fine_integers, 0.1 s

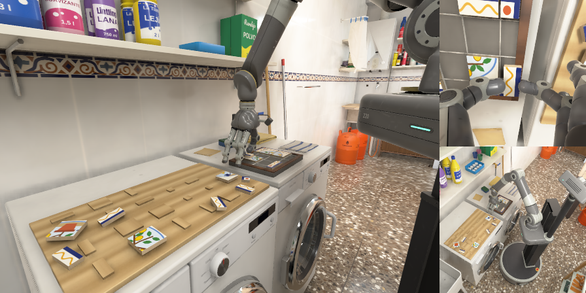R 361 -444 63, 0 -2 -100, 61 80 -2, 19, tips 0 -23 158, 30 95 176, 0 19 160, -30 95 176. Base. Camera 425 401 324, 5 -96 -27, -100 -4 -1
36141,-44419,6255,10017,29689,-302,1886,0,-2325,15833,3034,9513,17625,0,1890,16049,-3034,9531,17588,0,0,0

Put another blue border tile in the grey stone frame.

35486,-45057,5343,10379,29618,-333,432,0,-1647,15511,3034,9504,17632,0,884,15570,-3034,9589,17567,13,-2,0
